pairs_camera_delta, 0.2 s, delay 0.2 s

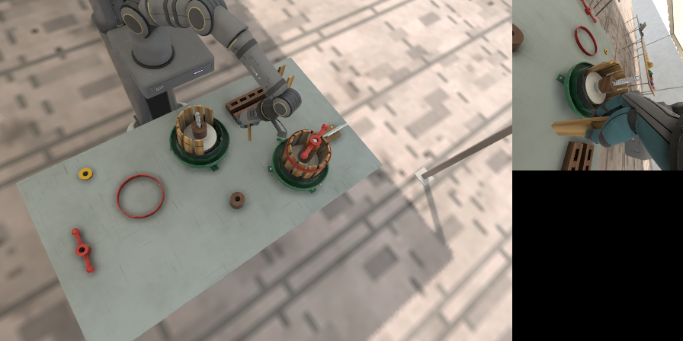R -24 -158 974, -2 6 100, -100 4 -2, 7, tips 12 29 104, 20 49 105, 6 49 105. Base. Camera 1775, 13 -38 -92

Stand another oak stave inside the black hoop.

position x=-88 y=+25 z=-62 rotation rx=-4.0 ry=+12.7 rz=+40.6 grip=-7 thumb thumb_x=+2 thumb_y=+15 thumb_z=-5 index index_x=-1 index_y=-8 index_z=-3 middle middle_x=-1 middle_y=-7 middle_z=-3 | base forward=+0 left=+0 turn_left=+0.0
